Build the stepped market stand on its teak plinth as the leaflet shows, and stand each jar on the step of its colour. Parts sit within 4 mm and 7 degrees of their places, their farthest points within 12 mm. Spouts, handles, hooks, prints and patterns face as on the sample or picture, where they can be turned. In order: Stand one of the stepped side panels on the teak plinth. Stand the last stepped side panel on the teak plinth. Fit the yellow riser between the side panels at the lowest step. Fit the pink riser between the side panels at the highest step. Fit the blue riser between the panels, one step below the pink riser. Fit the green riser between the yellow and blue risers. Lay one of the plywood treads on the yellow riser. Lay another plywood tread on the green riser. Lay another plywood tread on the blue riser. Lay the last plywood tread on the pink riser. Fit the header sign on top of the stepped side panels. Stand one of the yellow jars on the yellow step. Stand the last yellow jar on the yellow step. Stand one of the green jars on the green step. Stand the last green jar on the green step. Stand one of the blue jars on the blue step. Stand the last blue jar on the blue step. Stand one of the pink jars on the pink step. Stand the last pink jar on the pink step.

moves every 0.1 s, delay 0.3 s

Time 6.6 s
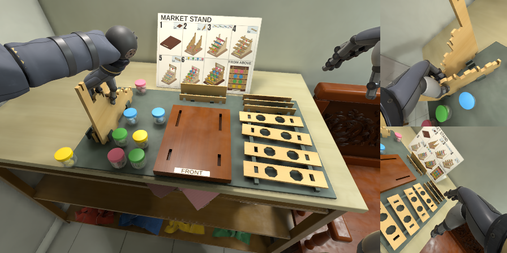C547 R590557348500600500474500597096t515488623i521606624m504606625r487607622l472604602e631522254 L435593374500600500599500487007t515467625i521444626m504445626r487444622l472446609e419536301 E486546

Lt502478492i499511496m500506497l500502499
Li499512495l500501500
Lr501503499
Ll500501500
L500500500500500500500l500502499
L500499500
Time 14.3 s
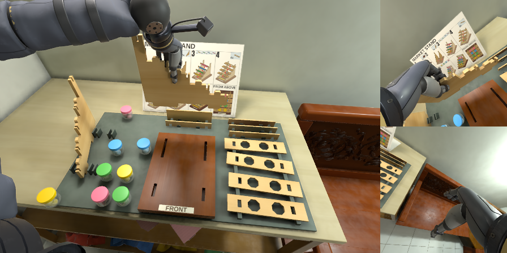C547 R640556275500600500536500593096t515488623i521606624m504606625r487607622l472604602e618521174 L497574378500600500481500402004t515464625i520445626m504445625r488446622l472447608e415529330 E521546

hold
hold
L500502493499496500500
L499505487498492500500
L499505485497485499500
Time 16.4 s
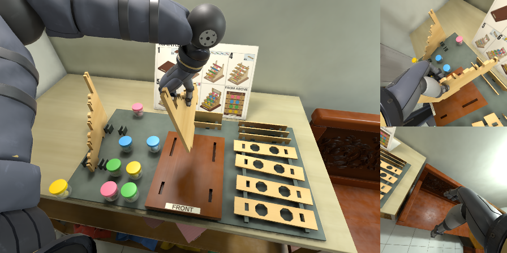C547 R640556273500600500537500593096t515488623i521606624m504606625r487607622l472604602e618521173 L496583356526596511597474500004t515464625i520445626m504445625r488446622l472447608e433518332 E522546

L497505490500466501500e505501502
L497505490499465501500e504501501
L497505490498465501500
L496505491498466501500
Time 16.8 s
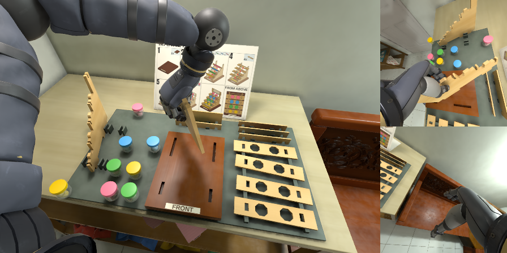C547 R640556273500600500537500593096t515488623i521606624m504606625r487607622l472604602e618521173 L495586352516596523584475547004t515464625i520445626m504445625r488446622l472447608e436518333 E522546

L495505492497466501500
L495505493496466501500
L495505494495466501500
L494505495494466500500
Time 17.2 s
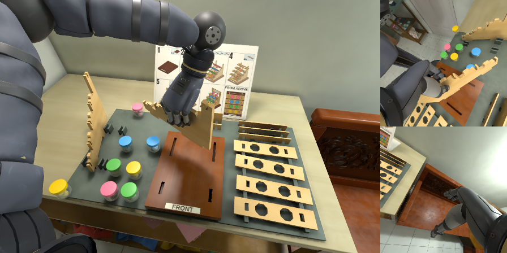C547 R640556273500600500537500593096t515488623i521606624m504606625r487607622l472604602e617521173 L493588349504597525555478580004t515464625i520445626m504445625r488446622l472447608e436520334 E522546

L492505496494466499500
L491506497494467498500
L491506498493467497500
L490506500493467496500
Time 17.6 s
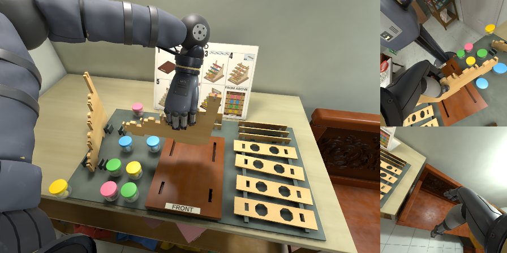C547 R640556273500600500537500593096t515488623i521606624m504606625r487607622l472604602e617521173 L490590346493599515508485599004t515464625i520445626m504445625r488446622l472447608e429523334 E522546

L489506502493467495500
L489506503493467494500
L489506504494467493500
L489506505495467492500
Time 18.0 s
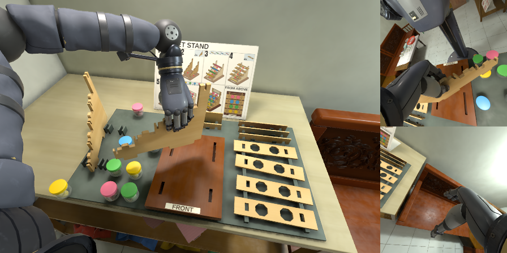C547 R640556273500600500537500593096t515488623i521606624m504606625r487607622l472604602e618521173 L485593346495600499454498589004t515464625i520445626m504445625r488446622l472447608e417529331 E522546

L489506506496467491500
L489507506497469490500t500481493r500502499
L489509506498470491500
L491512506499474492500
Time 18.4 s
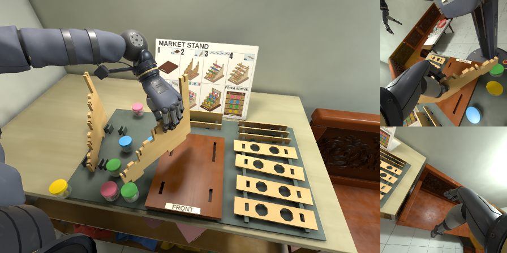C547 R640556273500600500537500593096t515488623i521606624m504606625r487607622l472604602e618521173 L481596348510599493418512556004t515464625i520445626m504445625r488446622l472447608e400536322 E522546

L493514506500480493500
L496516504501488496500
L498515502501495499500
L499509500500499500500
